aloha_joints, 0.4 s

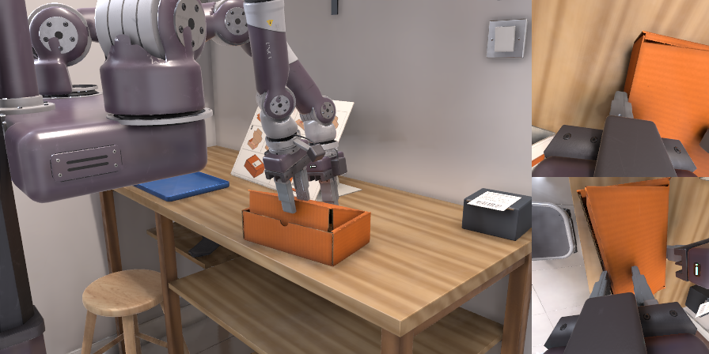R joints -26 32 47 88 52 -4 -129, 429 -26 112, 27 6 -96, 94 20 27, 40. L joints -17 87 -13 68 15 34 -73, 562 -1 60, 4 -17 -99, -98 -21 0, 0. Torso joints 851. Base. Camera -207 -747 428, 59 76 -26, 78 -62 -3
[-0.302, 1.515, -0.226, 1.193, 0.270, 0.585, -1.275, 0.00, -0.450, 0.562, 0.819, 1.534, 0.910, -0.077, -2.244, 0.43, 0.851, 0.000, 0.000, 0.000]

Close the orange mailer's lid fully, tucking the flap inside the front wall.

[-0.302, 1.515, -0.226, 1.193, 0.270, 0.586, -1.275, 0.00, -0.457, 0.532, 0.982, 1.414, 0.864, -0.078, -2.190, 0.58, 0.851, 0.000, 0.000, 0.000]
